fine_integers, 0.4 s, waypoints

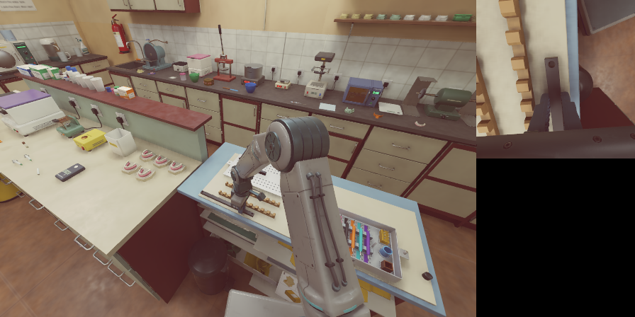R 490 236 23, 0 -1 -100, -95 30 0, 15. Base. Camera 7 166 724, 75 14 -64, 18 -98 0
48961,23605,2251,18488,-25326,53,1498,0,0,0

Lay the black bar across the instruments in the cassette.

48870,23135,6862,18516,-25343,48,0,1,0,5
